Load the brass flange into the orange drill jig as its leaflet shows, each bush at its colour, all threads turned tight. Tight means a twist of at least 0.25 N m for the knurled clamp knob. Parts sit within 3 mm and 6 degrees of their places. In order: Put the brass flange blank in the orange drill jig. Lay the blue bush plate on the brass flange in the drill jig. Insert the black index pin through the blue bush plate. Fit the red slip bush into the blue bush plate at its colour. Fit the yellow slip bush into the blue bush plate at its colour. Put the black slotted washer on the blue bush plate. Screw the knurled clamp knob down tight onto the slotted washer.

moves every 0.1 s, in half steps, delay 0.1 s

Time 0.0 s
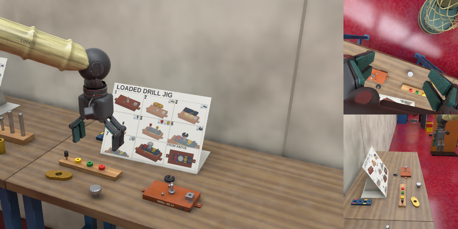C524 R450644512500600500407500536112e345544470

hold
Re508494488
Re520484470
Re528478456
Re525482461
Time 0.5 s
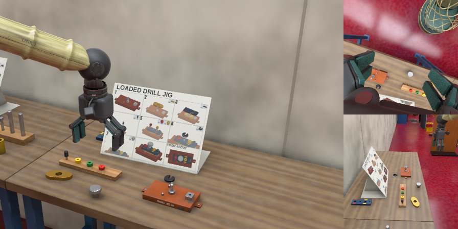C524 R450644512500600500407500536112e347543467

hold
hold
hold
hold
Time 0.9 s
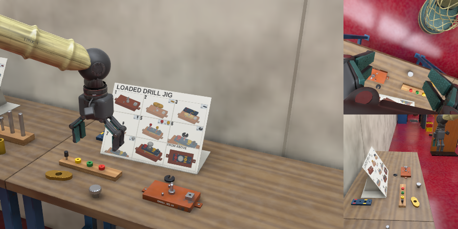C524 R450644512500600500407500536112e350541462

hold
B502500503
B512500515
B526501532
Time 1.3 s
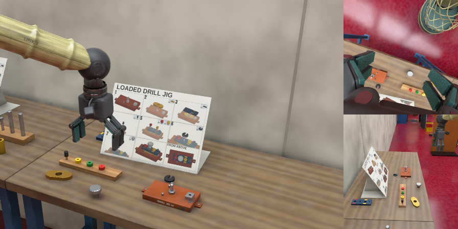C524 R449643514500600500407500536112e350541463

R499504513 B537502547
B544502555
R496498502 B546502557
B542502553
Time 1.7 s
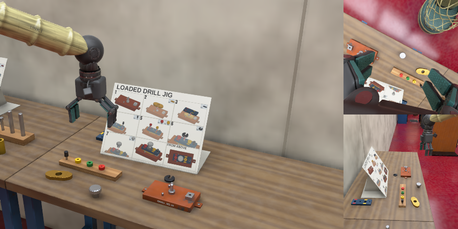C524 R438644553500600500402500521112e348541484

B532501541
B519501523
R502496489
hold
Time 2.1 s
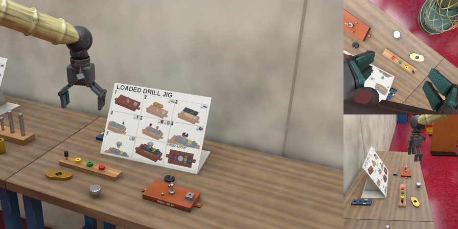C524 R426644578500600499401500511112e343541504

R502498494
hold
hold
hold
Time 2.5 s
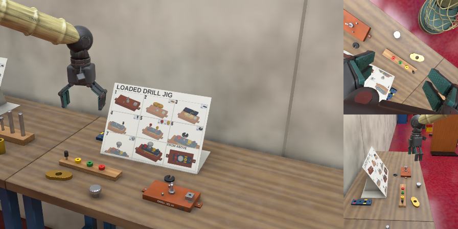C524 R427644577500600500401500511112e343541504

hold
R499500502
hold
hold
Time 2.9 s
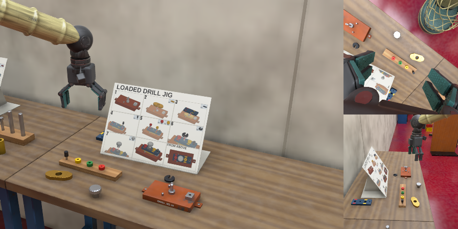C524 R427644577500600500401500511112e343541503

R494508501500492500460
R488520504501484498460
R477540506501470498460
R467558510500456500500
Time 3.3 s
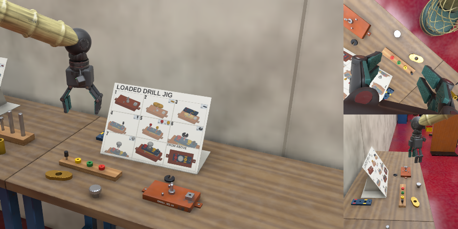C524 R425647578500600500400500502078e344540503

R459572512500444500500
R455584514500436500500e540498500
R450588515500430500500e548500507
R449588517500430500500e555502511
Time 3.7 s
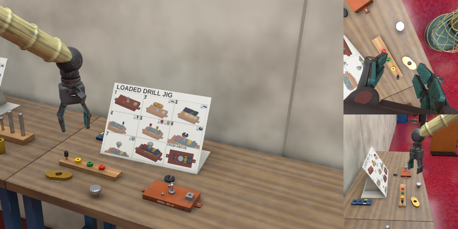C524 R416664580500600500409500459069e351540502

R450588515502432501500e557506518
R450590515502432501500
R455590514500432500500
R462590511500432500500
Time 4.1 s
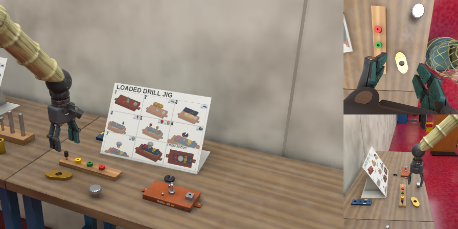C524 R405684584500600500443500418069e363541507

R473584509502440501500
R482572505502452501500
R490550501502466501500
R496528500500480500500
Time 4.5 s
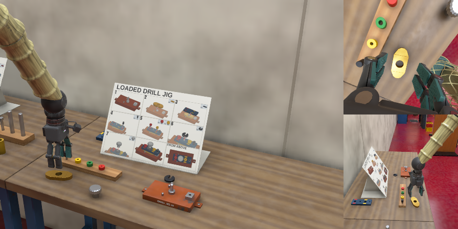C524 R400702586500600500482500402069e376547516

R498512499500490500500
hold
R500500500
hold
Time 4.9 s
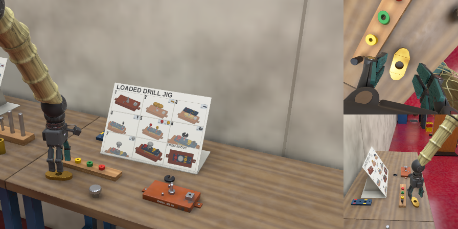C524 R399704586500600500488500401069e380549518

hold
R502510501
R502522501e498510518
R502536501
R500546500
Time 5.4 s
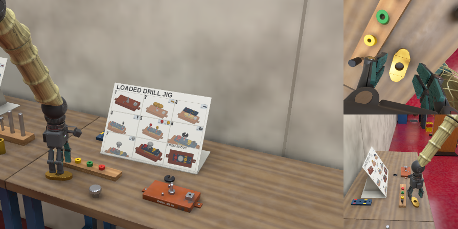C524 R400707586500600500488500401069e380550520

R500540500
R500528500
R500512500
hold
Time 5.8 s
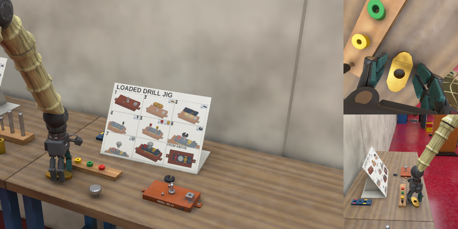C524 R400715586500600500488500401070e382554526

hold
R500500500500502500460
R498500499500502500460
R498500499500500500460
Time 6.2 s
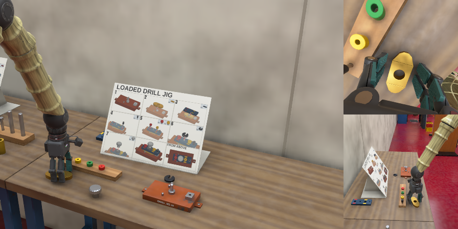C524 R400715586500600500488500401063e382554526

R500500500501500498460
R500500500501500498490
R500500500500500500490
R500500500500500500490
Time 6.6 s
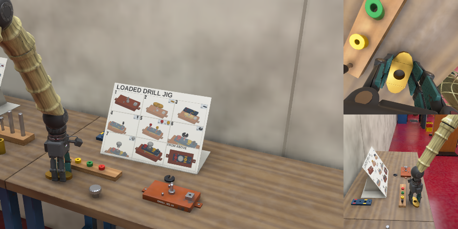C524 R400716586500600500488500401046e382554526

hold
hold
hold
hold
R500488500
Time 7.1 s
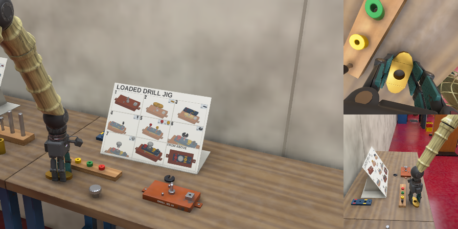C524 R400716586500600500488500401046e382554526

R500474500
R498450499
R501428498
R519414493500504500500e492462438
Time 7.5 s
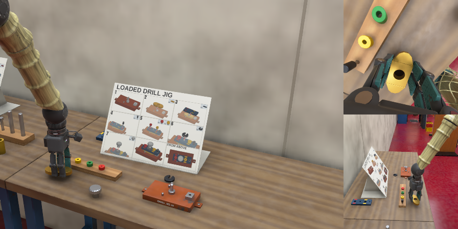C524 R400708586500600500488500401046e381552522

R542414487500506500500e501466436
R568438480500506500500e525478447
R589466472500508500500e544492462
R601486470500508500500e552502474
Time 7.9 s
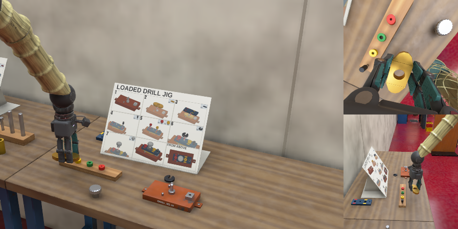C524 R411693582500600500483500401046e382545509

R605494470500508500500e555508481
R603498469500508500500e553510484
R603498466500508500500
R602498468499508497500
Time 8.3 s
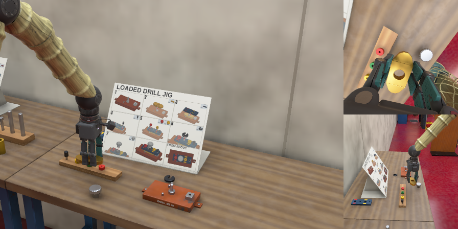C524 R434692575499600500477500403046e394546504

R602498468499508497500
R603496469500508500500
R604496467500508500500e554518483
R603498469501508498500e547518490
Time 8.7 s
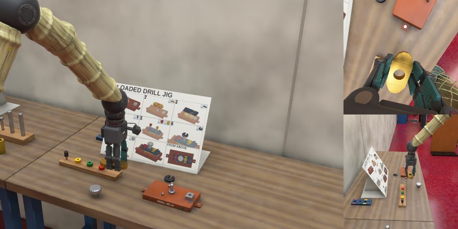C524 R457692569499600500471500404046e408548499

R601498470499508497500
R602496468499506497500
R604496467500506500500
R603498469500508500500
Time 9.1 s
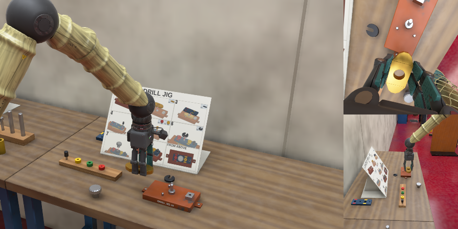C524 R480692562500600500466500406046e419553495

R599500469499508497500e546528492
R587506473499508497500e540528497
R569510478501506498500e539528499
R545514486500504500500
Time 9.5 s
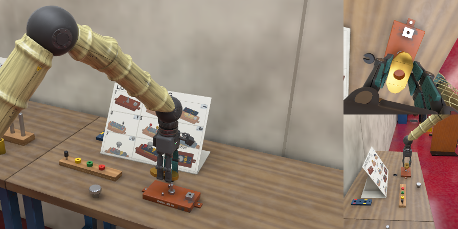C524 R501694555500600500461500408046e430559492

R520516494500504500500
R506508499
hold
hold
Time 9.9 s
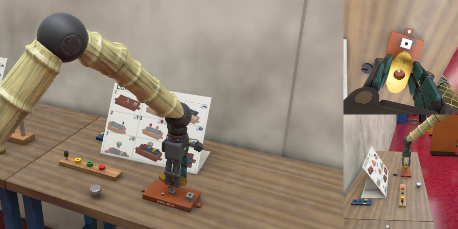C524 R506697554500600500459500409046e435563493

hold
hold
hold
R500506500
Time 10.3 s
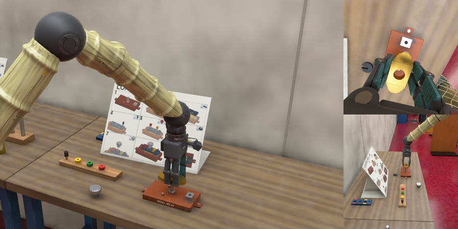C524 R505697554500600500459500409046e435563493

R496512502
R496520502
R497528501
R498530499
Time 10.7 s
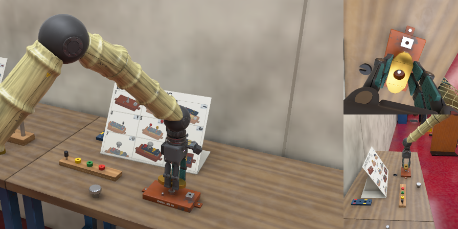C524 R505701554500600500459500409046e436564494

R498528499
R497520501
R497516501
R497512501
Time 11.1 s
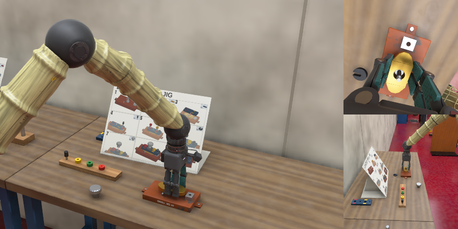C524 R506708554500600500459500409046e439567496

R497508501
R498504499
hold
hold
R497500501500500500514
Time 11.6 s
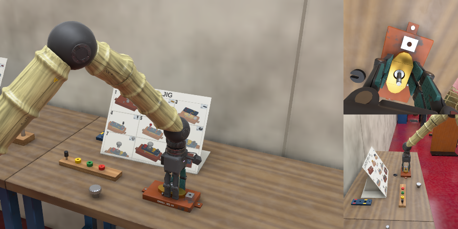C524 R505710554500600500459500409046e440569497

hold
R498498499
hold
R498496499
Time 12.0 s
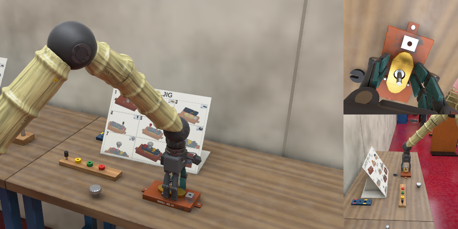C524 R505710554500600500459500409060e440569497

R497488501
R497476501
R498460499
R497448501500500500514
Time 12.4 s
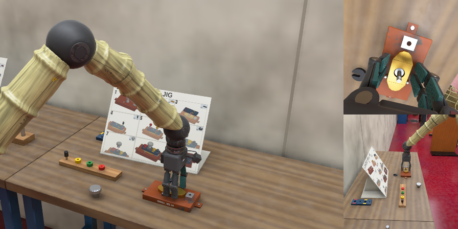C524 R505708554500600500459500409060e439567496

R487442509501506498500
R474444519500512500500e456468510
R449454538500518500500
R425466557500524500500
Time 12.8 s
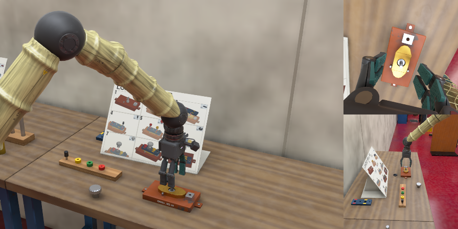C524 R503696556500600501455501411074e432561495

R416478565500528500500
R413486565499528502500
R413488568499528502500
R414488566500528500500e423490557
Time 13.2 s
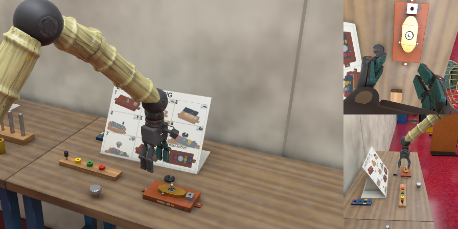C524 R485691570500600500438500422074e417556506

R412488567500528500500e419492555
R412486567500528500500e425496549
R414486566502528501500e426498545
R416488565502528501500e424502544
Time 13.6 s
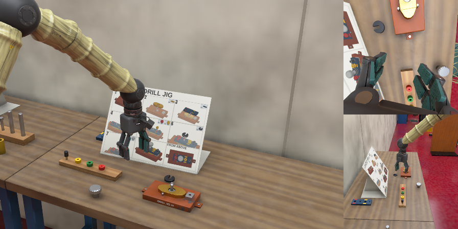C524 R466688585501600500422501437074e400555518

R413488568502528501500e424504544
R412488570502528501500e424508544
R415490569501528503500e425512542
R420490569499526502500
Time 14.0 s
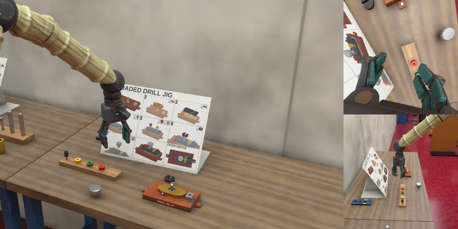C524 R447686600501600500410501456074e382555528

R420492572500526500500
R420492577502528501500
R424494577502528501500
R429498580500526500500
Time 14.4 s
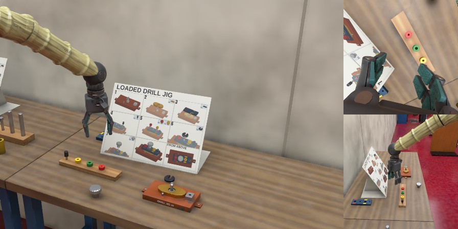C524 R429684616500600500403500476074e366560537

R432502587500524500500e441542547
R439504591501524498500e446550551
R451508594501524498500e463558554
R468512598501522498500
